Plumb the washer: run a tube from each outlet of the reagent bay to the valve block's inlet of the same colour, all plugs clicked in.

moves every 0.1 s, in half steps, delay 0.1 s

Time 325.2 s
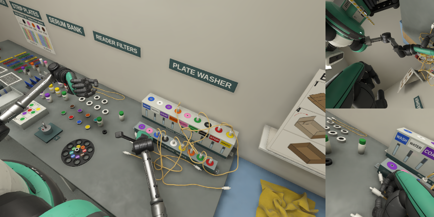C545 R480689375470595508525500597006t518532606i518562607m507543574r490540566l479539559e509643265 L440619396600491504496500600006t517468606i518438608m506456574r490460566l479461559e354635349

hold
hold
hold
hold
hold
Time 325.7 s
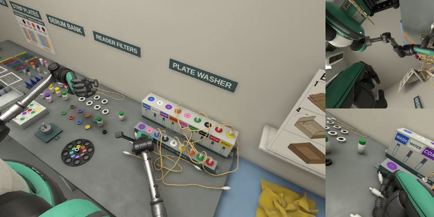C545 R480689375470595508525499597005t518532607i518562608m507543574r490540566l479539559e509643265 L440619396600491504496500600006t517468606i518438608m506456574r490460566l479461559e354635349

hold
R501500499
hold
hold
R504500499
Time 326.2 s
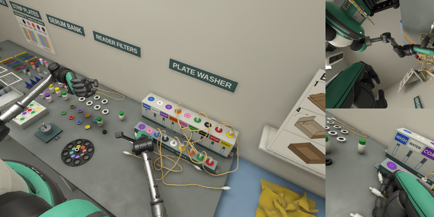C545 R480689375470595508525499597006t518532607i518562608m507543574r490540566l479539559e509643264 L440619396600491504496500600006t517468606i518438608m506456574r490460566l479461559e354635349

hold
hold
hold
hold
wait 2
R501502499t500505500i500495500
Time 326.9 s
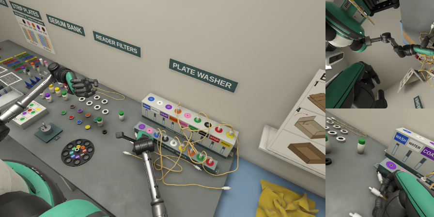C545 R481689375470595508525499597006t518532607i518562608m507543574r490540566l479539559e509643264 L440619396600491504496500600006t517468606i518438608m506456574r490460566l479461559e354635349

R506504497
R507504496i501494500
Ri501494500
R503502497t500497500i500499499
Rt500500498i500496497m500500499r500500499l500500499
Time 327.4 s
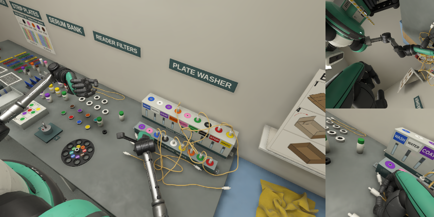C545 R482689374471595509525499597000t518536607i519558609m507543574r490540566l479539559e510642264 L440619396600491504496500600006t517468606i518438608m506456574r490460566l479461559e354635349

Rt500504497i501494496m500500497r500500497l500500497
Rt500506497i501493497l501500497
Rm500500497r500500497
Rm500500497r500500497l501501498
Rt501505498m500500497l500500498
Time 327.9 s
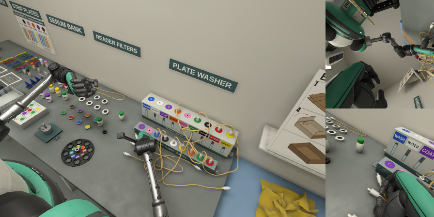C545 R482689374470595508525499597000t517536606i519554607m507544571r490540563l479539557e510642264 L440619396600491504496500600006t517468606i518438608m506456574r490460566l479461559e354635349

Rt501505498m500500497r500500497l500500498
Ri501495498m500500497r500500497l500500498
R499496499t501511494i502490494m500500497
R500488494497498497500t502517490i503484490r499501498l500501499
R506474486496492484500t502518489m500501498l500501499
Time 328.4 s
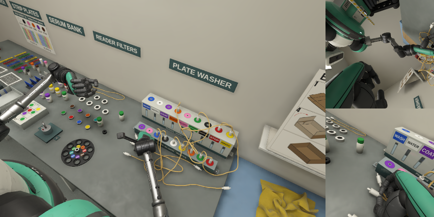C545 R482689374471595508525500597000t518538605i520553606m507544566r491540559l479540553e510642263 L440619396600491504496500600006t517468606i518438608m506456574r490460566l479461559e354635349

R513462476494484466500i503484490m500501498l500501499
R521456465491476446500i503484489r500501499l500501499
R528454457493468431500t503518489l500501499
R521458448497458432500i504483489r500501499l500501499
R507464436500448446500
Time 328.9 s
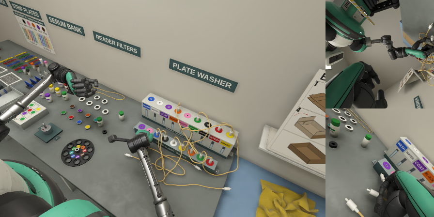C545 R488680367505600501509499600000t517539606i519552607m507545563r490541557l478541552e516638264 L440619396600491504496500600006t517468606i518438608m506456574r490460566l479461559e354635349

R483470427500436475500
R457478418494424503500t503519488i504483488m500501499r500501499
R440482413487416521500
R432484410483414528500
R430484411477414528500
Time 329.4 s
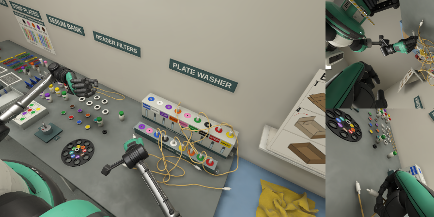C545 R482673348520598509450502587000t517538606i519552608m507545563r490542556l478542551e529627252 L440619396600491504496500600006t517468606i518438608m506456574r490460566l479461559e354635349

R429484413473414527500
R428484411468414521500
R426484413466414517500
R428480422469422511500
R428478439476434507500
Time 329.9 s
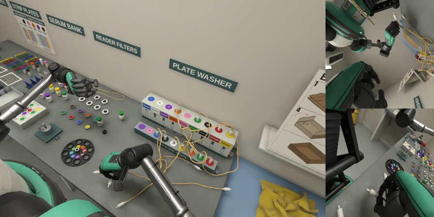C545 R463669324500600490404502527000t517538606i519552608m507546562r490542556l478542551e533622256 L440619396600491504496500600006t517468606i518438608m506456574r490460566l479461559e354635349

R426470478494464503500
R428462521516500501500
R429454557533528498500t503518488r500501499
R430452577544544496500t503519487i504483487
R437452586549550493500
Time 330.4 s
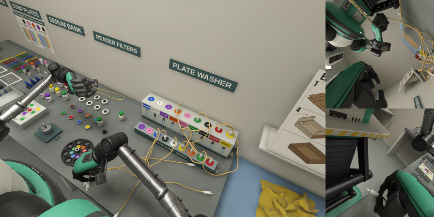C545 R442660325502600497401502510000t517538606i519552608m507546562r490543556l478542551e525626272 L440619396600491504496500600006t517468606i518438608m506456574r490460566l479461559e354635349

R451456589549550490500
R488468586545542489500
R529486582544530487500
R567502578541522484500
R589512575537516483500
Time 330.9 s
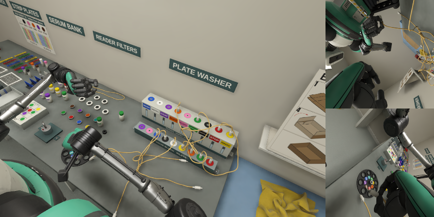C545 R439652348518592534410501544000t517539606i519552608m507546562r490543555l478542551e522627277 L440619396600491504496500600006t517468606i518438608m506456574r490460566l479461559e354635349

R601516575535512481500
R604516575535510481500t503518489i504484489
R601516575535510481500t503519487i504483487
R601518575534512480500
R601518572532512479500
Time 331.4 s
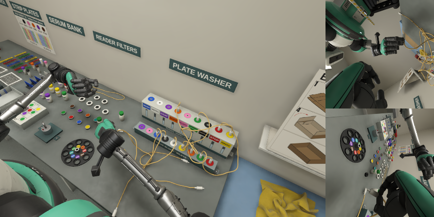C545 R464655366534576556415500553000t517539606i519552608m507546562r490543555l478542551e527625270 L440619396600491504496500600006t517468606i518438608m506456574r490460566l479461559e354635349

R601518572532512479500
R598518572532510479500e496508493
R592520572530510479500
R577520565524508482500
R560522556520506486500
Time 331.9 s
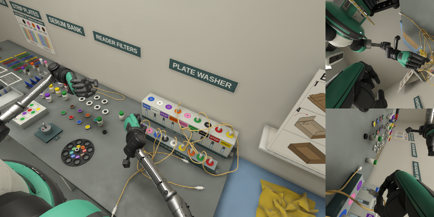C545 R493659387554547570421501561000t517539606i519552608m507546562r490543555l478542551e526628267 L440619396600491504496500600006t517468606i518438608m506456574r490460566l479461559e354635349

R538518541514502491500
R521514527507500496500
R509508514t503519488
Rt502515491i503486491l500500499
Rt502510494i502490494m500500499
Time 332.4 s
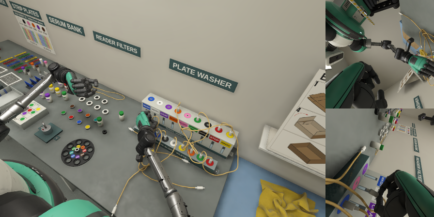C545 R500662395557538572422500562000t517539606i519552608m507546562r490543555l478542551e523630269 L440619396600491504496500600006t517468606i518438608m506456574r490460566l479461559e354635349

Rt502509495i502491495
hold
Ri502491494m500500501
hold
hold
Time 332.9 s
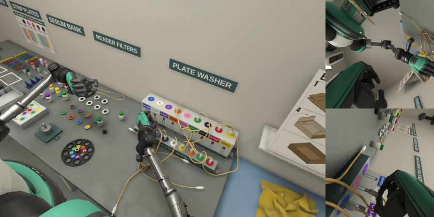C545 R500662396557538572422500562000t517538607i519552608m507546562r490543555l478542550e523630269 L440619396600491504496500600006t517468606i518438608m506456574r490460566l479461559e354635349

hold
R499500499501500499500
R496508496507500499500
R494516492511502500500
R494520492511502500500t501511494i502490493l501500501
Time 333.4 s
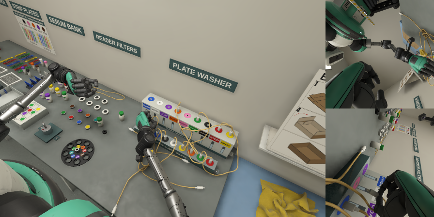C545 R500663395557537573422499562000t517538607i519552608m507546563r490543555l478542550e521632268 L440619396600491504496500600006t517468606i518438608m506456574r490460566l479461559e354635349

R496516493508500500500t501510495i502491494
R499510496
hold
hold
hold
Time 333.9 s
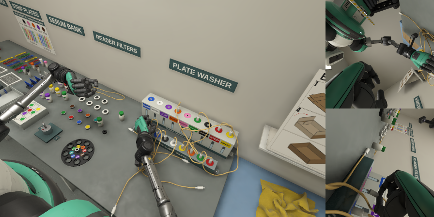C545 R499667394558532575422496562000t517538607i519552608m507546563r490543555l478542551e517637264 L440619396600491504496500600006t517468606i518438608m506456574r490460566l479461559e354635349

hold
hold
hold
R500500500503500503500
R500500497506500506500
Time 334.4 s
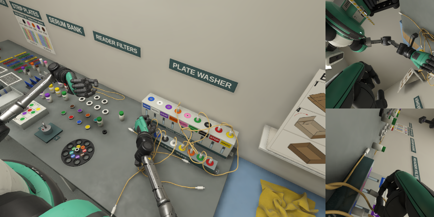C545 R499667394558532575422496562000t517538607i519552608m507546563r490543555l478542551e517637264 L440619396600491504496500600006t517468606i518438608m506456574r490460566l479461559e354635349

R500506497
R501510499
R500512500
R500510500
R500508500501500501500
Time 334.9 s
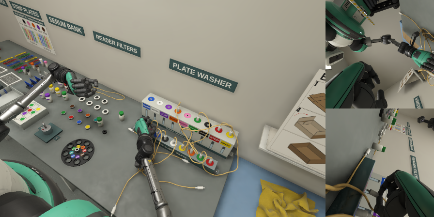C545 R499669394557532576422492562000t517538607i519552608m507546563r490543555l478542551e513640263 L440619396600491504496500600006t517468606i518438608m506456574r490460566l479461559e354635349

R501506499
R500506497t501507496i501493495r500500501
Rt501506497i501494496m500499502r500499502l500499501
R497504494t501505498i501495497m500499504r500498503l501499503
R493504490m500499505r500498504l501499503
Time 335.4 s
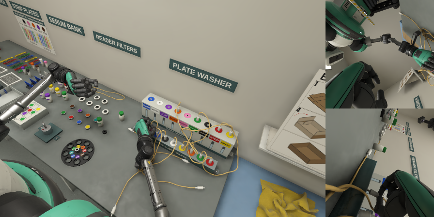C545 R499670393557532576422491562000t517538607i519553609m507545563r490543556l478542551e512641262 L440619396600491504496500600006t517468606i518438608m506456574r490460566l479461559e354635349

R491504486l501499503
R491506486m500499503r500500503l500499502
R494510489t502506497i502493496
R497514492t502507496
Ri501492495
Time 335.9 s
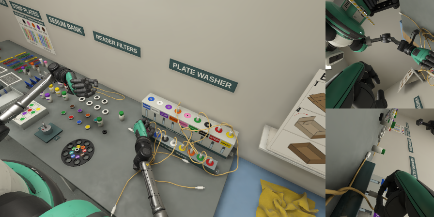C545 R497669391557531576422491562000t517538607i519553609m507543569r490541561l479540555e512642260 L440619396600491504496500600006t517468606i518438608m506456574r490460566l479461559e354635349

hold
Rt501509495i501491494m500500499r500500499
hold
R501514499t502510495i502490494
R503518500
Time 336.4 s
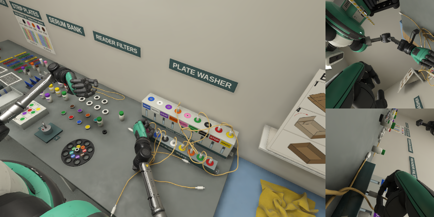C545 R497670391556531576422491562000t517538607i519553609m507543568r490541561l478540555e512642260 L440619396600491504496500600006t517468606i518438608m506456574r490460566l479461559e354635349

R504524499t502511494i502488493m500501499r499500499l500501499
R507528496
R508532497t502512493i502487492
R508534497t502513492i502487491m500500499r500500499l501500499
R508538497
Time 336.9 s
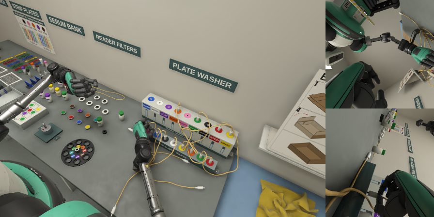C545 R497670391556531577421491561000t516539607i519554609m507544567r490541560l478541554e511643260 L440618396600491504496500600006t517468606i518438608m506456574r490460566l479461559e354635349

Rt503514491i503485490
hold
Rt503514491m500500499r500501499l500500499
Ri503483489
R506526497t504515490i504482488m500500498r500501498l500501499
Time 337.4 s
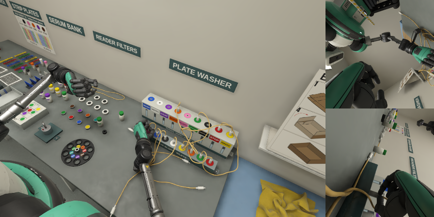C545 R497671391556531577421490561000t516539606i519555609m507544566r490542559l479540554e510643260 L440619396600491504496500600006t517468606i518438608m506456574r490460566l479461559e354635349

R504516499
R500506500t503516489
R497498500i504481487l500500499
R496494501t504518488
R496492501i505481486m500501499r500500499
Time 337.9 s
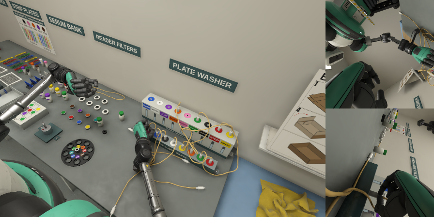C545 R497671391557532576422492562000t516539607i519554609m507544564r490542557l478541552e511642260 L440619396600491504496500600006t517468606i518438608m506456574r490460566l479461559e354635349

Rt504519487i505480485
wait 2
R497494500t503518487i504483486
R496494499t502509493i502492492m500498503r500499503l500500502
R494494497t501497499i500504497m500497506r500499504l501499503
Rt500493501i499509499m499499509r500498508l501498507
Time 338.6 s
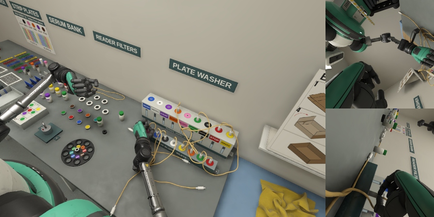C545 R497671391557532576422492562000t517538607i519553609m507545564r490542557l478541552e511642260 L440619396600491504496500600006t517468606i518438608m506456574r490460566l479461559e354635349

R494498494t500493501i499510500
R497502494499500499500t499495500i499506501r500499505
R494500492493500493500t500499499m500500502r500500502l500500502
R491494489490500487500
R486478480493500490500m500500501e533476504
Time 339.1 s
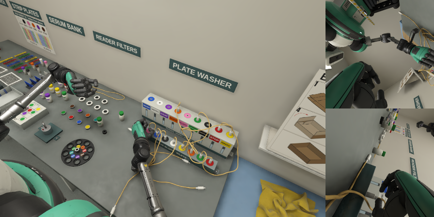C545 R495670390557532576421494562006t517531607i518562608m506543573r490540566l479539559e513641260 L440619396600491504496500600006t517468606i518438608m506456574r490460566l479461559e354635349

R479464473496500496500e528480494
R476452473496506501500
R474452480494514506500
R470470499489532514500
R469492517480552523500
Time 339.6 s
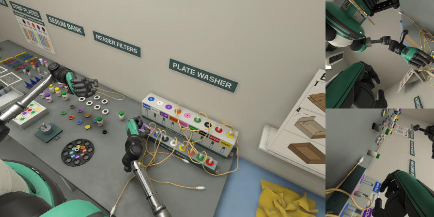C545 R490661384561534571424500565006t518532606i518563608m506543574r490540566l478539560e518637260 L440619396600491504496500600006t517468606i518438608m506456574r490460566l479461559e354635349

R466510531477566531500
R465520538478574537500e372524598
R463528540482576541500e372502601
R462532538487576544500e400474601
R465542533493566541500e435458591
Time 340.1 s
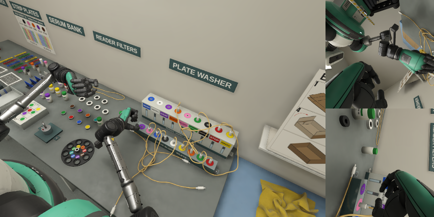C545 R482664390575563522473499596006t518532606i518563608m506543574r490540566l478539560e491644281 L440619396600491504496500600006t517468606i518438608m506456574r490460566l479461559e354635349

R470550530499556538500e462452575
R476560524502544535500e478460554
R480560520503534531500e483468540
R486548514503522523500e489478525
R492530509503514514500e493486516
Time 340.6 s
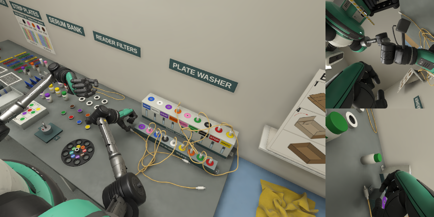C545 R474679395552585489521499598006t518532606i518563608m506543574r490540566l478539560e480633299 L440619396600491504496500600006t517468606i518438608m506456574r490460566l479461559e354635348

R496514504503506508500
hold
hold
R500500500500500500500
R500500500
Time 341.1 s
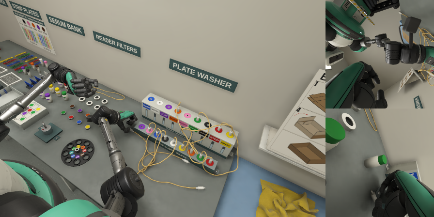C545 R473683397545588488527499596006t518532606i518563608m506543574r490540566l478539560e479632301 L440619396600491504496500600006t517468606i518438608m506456574r490460566l479461559e354635349

R500498500
hold
R504502499
R506508497e508498500
R506510497e510496501
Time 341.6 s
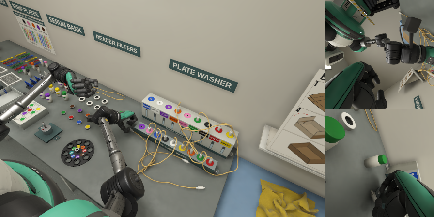C545 R473683396545588488527499596006t518532606i518563608m506543574r490540566l478539560e479632301 L440619396600491504496500600006t517468606i518438608m506456574r490460566l479461559e354635349

R506510497e508496503
R503510497499500501500e506498503
R503510497e504498501
R501512499e503498503
R500512500e501496504
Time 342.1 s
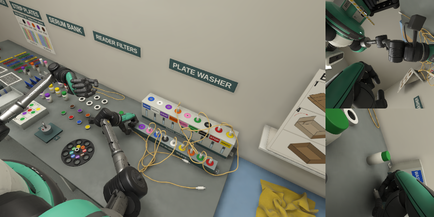C545 R474686396545588487528500596006t518532606i518563608m506543574r490540566l478539560e481631302 L440619396600491504496500600006t517468606i518438608m506456574r490460566l479461559e354635349

R500512500e500498503
R500510500e500496503
R500500500
Ri500500501
hold
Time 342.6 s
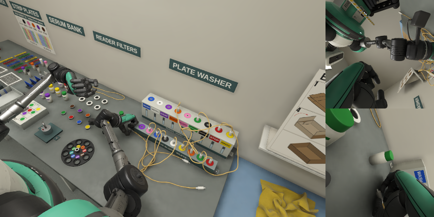C545 R474688396545588487528500596006t518532606i518562608m506543574r490540566l478539560e481630302 L440619396600491504496500600006t517468606i518438608m506456574r490460566l479461559e354635348

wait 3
R501500499
R499500496t500505500i500495500
R494502489
R494504489i501495500
R497502494t500499499i500499499
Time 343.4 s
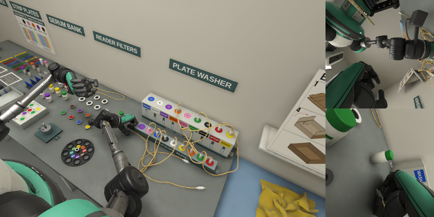C545 R473688395545588487527500596001t518535607i518559608m506543574r490540566l478539560e482631302 L440619396600491504496500600006t517468606i518438608m506456574r490460566l479461559e354635348

Rt500501498i500497498m500500499r500500498l501500499
Rt501504497i501495497m500500497r500500497l501500497
hold
Rt501506498i501495499m500500497r500500497l501500497
Rm500500497r500500497
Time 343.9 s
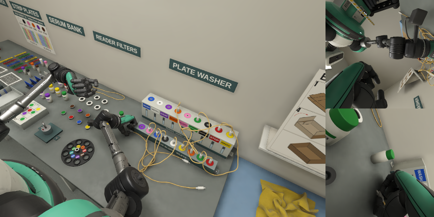C545 R473688394545588487528500596001t518535606i519558607m506543571r490540563l479539557e482631301 L440619396600491504496500600006t517468606i518438608m506456574r490460566l479461559e354635348

Rm500500497l500500498
Rt501506497m500500497r500500497l500500498
R497496497i501495498m500500497l500500498
R494492492
R489486477500488500500t501507497m500500497r500501498l500501498e538504487
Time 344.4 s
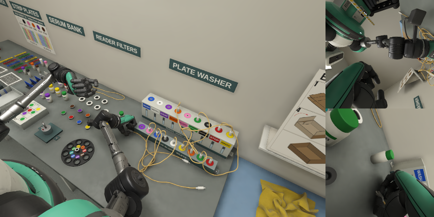C545 R473688394545588487528500596000t518535606i519557608m506543566r490540559l479539554e482631301 L440619396600491504496500600006t517468606i518438608m506456574r490460566l479461559e354635348

R479480459500472503500e571508474
R471478438500452506500e592516450
R463480421499432510500i500494497m500501499r499501499l500501499e600518428
R459482411499422510500e602508420
R459486408499420510500
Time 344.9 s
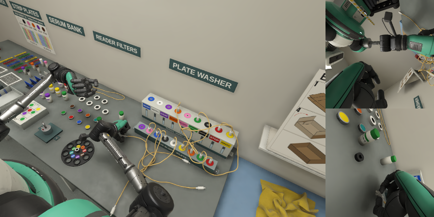C545 R465682379541591508481500598001t518535607i518558608m506544564r490541557l478541552e505634287 L440619396600491504496500600006t517468606i518438608m506456574r490460566l479461559e354635349

R464492408497428508500m500501499r500501499l500501499
R471496410496438507500
R476502411496446504500
R478504411496450504500
R481506411496452504500
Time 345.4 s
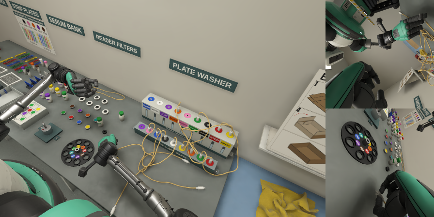C545 R457682359529593523436501577001t518535607i518558608m506545563r490542556l478542551e519631274 L440619396600491504496500600006t517468606i518438608m506456574r490460566l479461559e354635349

R483506412497454503500
R481508419497460503500
R483510432497468503500e525476474
R484514451499480501500e514488483
R486516466
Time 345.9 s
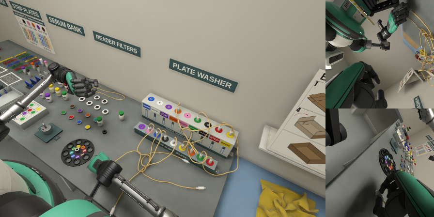C545 R452684339518594530413501550001t518535607i518558608m506545563r490542556l478542551e529625263 L440619396600491504496500600006t517468606i518438608m506456574r490460566l479461559e354635349

R487516479499498501500
R490510487
R496506493
hold
R500500500
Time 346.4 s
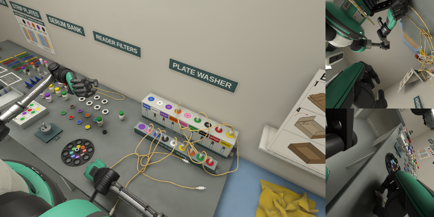C545 R450687334517594530412500548001t518535607i518557608m506545563r490542556l478542551e529626261 L440619396600491504496500600006t517468606i518438608m506456574r490460566l479461559e354635349

hold
Ri501495498r500501500
Rt500503498i500498499
R500498500t500499500i500500499r500499500
Ri500501500r500499500
Rt500498500i500502500
